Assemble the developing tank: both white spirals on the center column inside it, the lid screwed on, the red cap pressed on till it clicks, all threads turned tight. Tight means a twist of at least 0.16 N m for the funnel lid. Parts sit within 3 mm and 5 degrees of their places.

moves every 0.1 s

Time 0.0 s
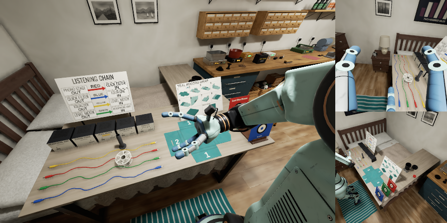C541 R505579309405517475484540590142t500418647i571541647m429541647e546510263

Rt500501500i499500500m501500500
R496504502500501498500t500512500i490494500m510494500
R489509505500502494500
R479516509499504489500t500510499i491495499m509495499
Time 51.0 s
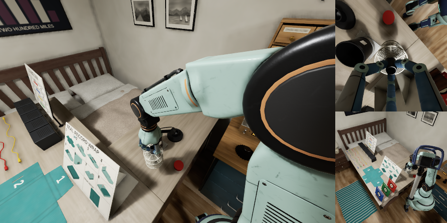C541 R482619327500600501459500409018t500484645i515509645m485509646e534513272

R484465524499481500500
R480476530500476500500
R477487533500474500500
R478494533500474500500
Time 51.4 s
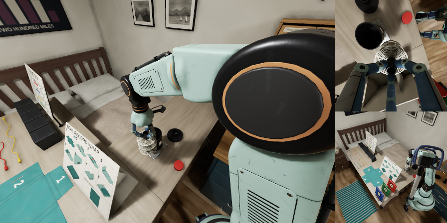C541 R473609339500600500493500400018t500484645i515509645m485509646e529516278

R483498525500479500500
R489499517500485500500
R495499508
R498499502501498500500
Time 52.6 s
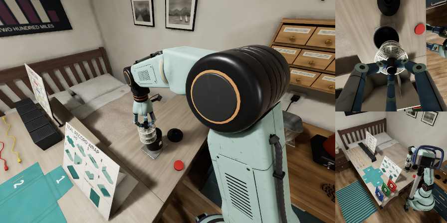C541 R473609355500600500512500401018t500484645i515509645m485509646e524521288

R513504528500500499500
R511505522
R507505515
R503505508500500500500
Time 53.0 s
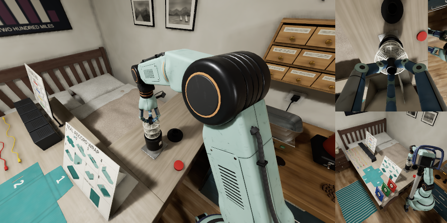C541 R477611364501600500512500401018t500484645i515509645m485509646e523525294

R501506502
R500507500
R500508499
R500511499
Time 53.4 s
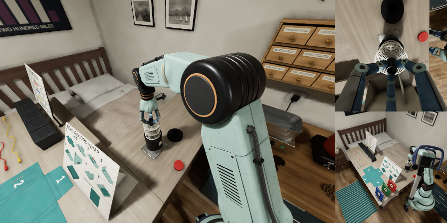C541 R477615364501600500512499401018t500484645i515509645m485509646e522526295

R500515500
R500518500
R500519500
R500513499
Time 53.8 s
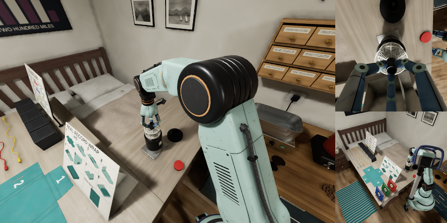C541 R477623364501600499512499401018t500484645i515509645m485509646e521527297

hold
hold
R500499500
R500501500
R500509500
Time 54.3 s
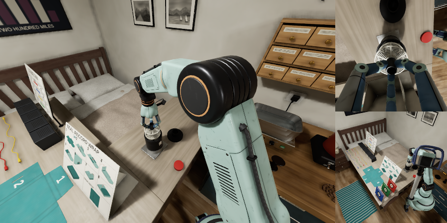C541 R477623364501600500512500401018t500484645i515509645m485509646e521528297

R500519500
R500527500
R500532500
R500533500
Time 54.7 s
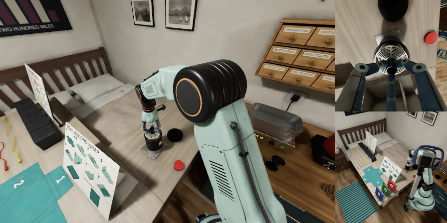C541 R477634364501600500512499401018t500484645i515509645m485509646e519531300

R500530500
R500521500
R500513499
R500509499
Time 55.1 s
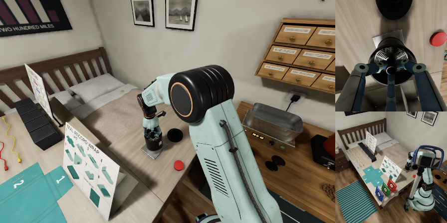C541 R477644364501600500512499401018t500484645i515509645m485509646e517534303

R500507500
hold
hold
R500500500
hold
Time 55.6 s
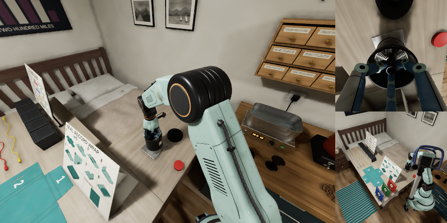C541 R477646364501600500512500401019t500483645i516509646m485509646e516535304

Rt500512494i484490491m517491491
Rt500504498i494496497m506497497
Rt500499500i501500500m499500500
Rt500497500i503502500m497502500
Rt500497500
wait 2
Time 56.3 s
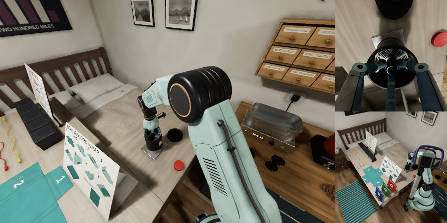C541 R477646364501600500512500401025t500480646i518511646m483510646e516535304

Rm498501500
R500499500
R500495500
R500489500
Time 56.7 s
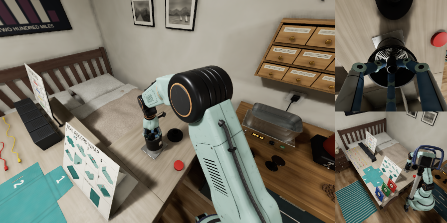C541 R477645364501600500512500401027t500479646i519511646m481511645e517534304

R500482500
R501479499500500501500
R501481499t500499500i501500500
R501486499500500501500t500498501i501501501m499500501
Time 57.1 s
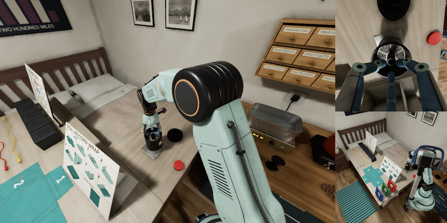C541 R478637364500600500512500401027t500479646i519511646m481511646e519531301

R500492500t500497501i502501501
Rm499501501
hold
hold
R506497503505501502500t500488500i510506500m490506500
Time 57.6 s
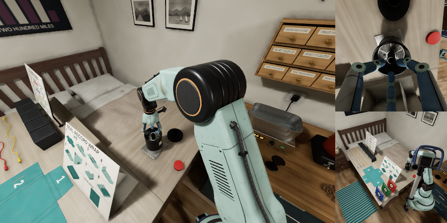C541 R478635364500600500512500401031t500476646i520512647m480512647e519530300

R512493507510503505500t500480500i518510500m482510500
R522488512516505509500t500482500
R529486517521507511500i510506500
R536486522523509512500
